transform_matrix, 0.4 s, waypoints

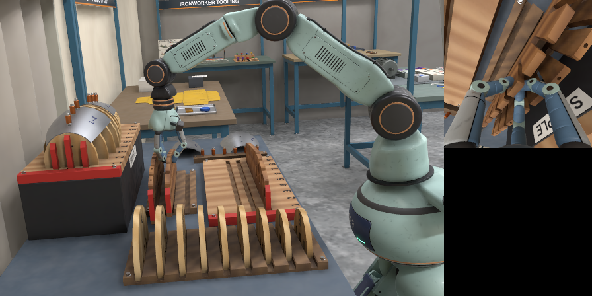R 556 -186 120, 0 -1 -100, 100 -2 0, 5, tips 0 -15 145, 5 6 142, -6 6 142. Base. Camera 489 1104 517, -7 -96 -28, -100 9 -5
matrix: 0.017 1.000 0.003 0.556 1.000 -0.017 -0.006 -0.186 -0.006 0.003 -1.000 0.120; gripper: 0.005; thumb: 0.000 -0.015 0.145; index: 0.005 0.006 0.142; middle: -0.006 0.006 0.142
base: 0.000 0.000 0.000

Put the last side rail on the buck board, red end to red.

matrix: 0.018 1.000 0.004 0.509 1.000 -0.018 -0.008 -0.184 -0.007 0.004 -1.000 0.157; gripper: 0.021; thumb: 0.000 0.016 0.123; index: -0.012 -0.017 0.123; middle: 0.011 -0.016 0.123
